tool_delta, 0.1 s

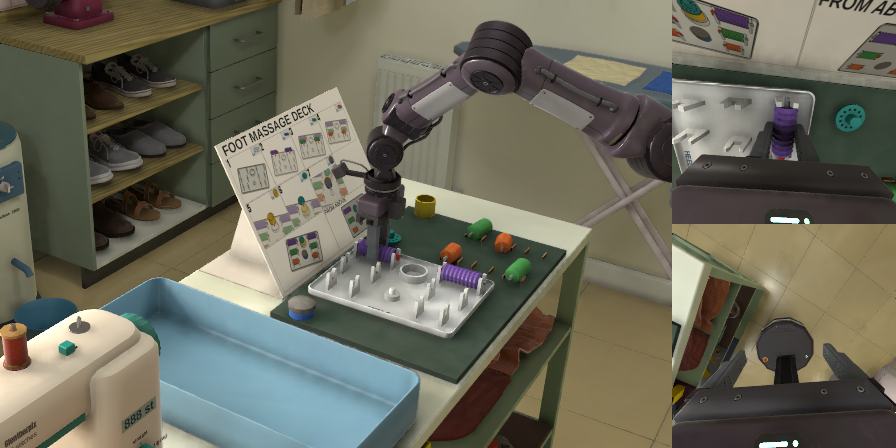R 759 761 1716, 0 100 0, 100 0 9, 110. L 118 851 1635, 0 100 0, 49 0 87, 30. Base. Camera 897, 2 44 90, 100 -5 0

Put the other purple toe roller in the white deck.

R500500500500500500500 L500500501500500500514 B500500500
